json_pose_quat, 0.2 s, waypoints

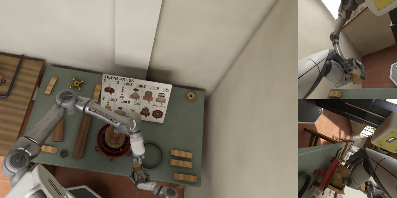R 450 -186 142, 60 75 -27, -79 62 -2, 29, tips 15 28 133, 26 73 135, 7 74 135, -11 47 60. L 472 -151 238, -15 -22 -96, 60 76 -27, 5, tips 16 -36 134, 27 -57 135, 7 -58 135, -11 -47 60. Base. Camera 110 -270 1769, 41 16 -90, 56 -82 11
{"right": {"position": [0.450, -0.186, 0.142], "rotation": [0.545, -0.353, 0.715, 0.259], "gripper": 0.029, "thumb": [0.015, 0.028, 0.133], "index": [0.026, 0.073, 0.135], "middle": [0.007, 0.074, 0.135], "ring": [-0.011, 0.047, 0.060]}, "left": {"position": [0.472, -0.151, 0.238], "rotation": [0.036, -0.323, -0.937, 0.130], "gripper": 0.005, "thumb": [0.016, -0.036, 0.134], "index": [0.027, -0.057, 0.135], "middle": [0.007, -0.058, 0.135], "ring": [-0.011, -0.047, 0.060]}, "base": [0.000, 0.000, 0.000]}

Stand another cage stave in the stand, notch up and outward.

{"right": {"position": [0.450, -0.186, 0.141], "rotation": [0.546, -0.353, 0.714, 0.259], "gripper": 0.014, "thumb": [0.014, 0.057, 0.123], "index": [0.024, 0.058, 0.131], "middle": [0.006, 0.059, 0.129], "ring": [-0.011, 0.046, 0.060]}, "left": {"position": [0.472, -0.152, 0.237], "rotation": [0.037, -0.324, -0.937, 0.130], "gripper": 0.000, "thumb": [0.018, -0.052, 0.129], "index": [0.023, -0.047, 0.131], "middle": [0.006, -0.052, 0.132]}, "base": [0.000, 0.000, -0.001]}
